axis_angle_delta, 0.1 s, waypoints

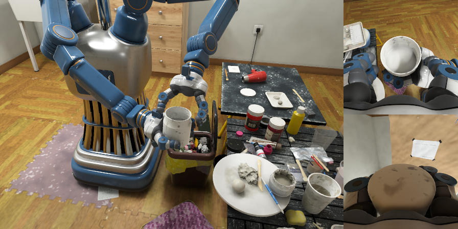R 488 421 339, 41 91 0, -91 41 0, 54, tips 0 -39 115, 15 36 117, -15 40 117. L 454 411 398, 78 -15 -61, -16 -99 4, 93, tips 0 58 116, 15 -57 118, -15 -57 118. Camera 984 480 777, -80 -14 -59, -18 98 1

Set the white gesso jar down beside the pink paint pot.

right position: 0.0 0.0 0.1; rotation: 0.36 0.86 -0.37 0.4; gripper: 4.0; thumb: 0.0 2.2 -0.7; index: -0.2 -2.1 -0.8; middle: 0.0 -1.0 -0.2
left position: 0.8 -0.2 -0.6; rotation: 0.90 -0.35 0.26 1.0; gripper: 9.4; thumb: 0.0 0.0 0.0; index: 0.0 0.0 0.0; middle: 0.0 0.0 0.0
